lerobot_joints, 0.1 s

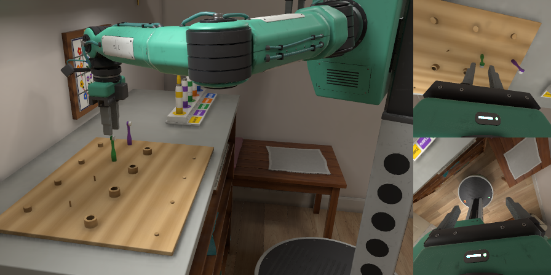R joints 117 46 -75 138 -52 97 -83, 302 -157 337, 0 0 -100, 0 -100 0, 110. L joints 78 83 -82 101 88 -87 39, 497 554 105, 0 0 -100, 37 -93 0, 31. Torso joints 646. Base. Camera -154 1152 426, 49 -79 -38, -85 -53 2
{"right_j1.pos": 117.3, "right_j2.pos": 45.6, "right_j3.pos": -75.3, "right_j4.pos": 137.6, "right_j5.pos": -51.6, "right_j6.pos": 97.5, "right_j7.pos": -82.8, "right_grip.pos": 100, "left_j1.pos": 78.2, "left_j2.pos": 83.3, "left_j3.pos": -81.6, "left_j4.pos": 100.9, "left_j5.pos": 88.0, "left_j6.pos": -86.9, "left_j7.pos": 39.3, "left_grip.pos": 28, "t1.pos": 646.3, "forward.pos": 0.0, "left.pos": 0.0, "turn_left.pos": 0.0}

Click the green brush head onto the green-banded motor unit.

{"right_j1.pos": 117.3, "right_j2.pos": 45.5, "right_j3.pos": -75.3, "right_j4.pos": 137.6, "right_j5.pos": -51.6, "right_j6.pos": 97.5, "right_j7.pos": -82.8, "right_grip.pos": 100, "left_j1.pos": 78.0, "left_j2.pos": 83.3, "left_j3.pos": -81.7, "left_j4.pos": 100.9, "left_j5.pos": 87.9, "left_j6.pos": -86.6, "left_j7.pos": 39.3, "left_grip.pos": 28, "t1.pos": 646.3, "forward.pos": -0.1, "left.pos": 0.1, "turn_left.pos": 0.0}
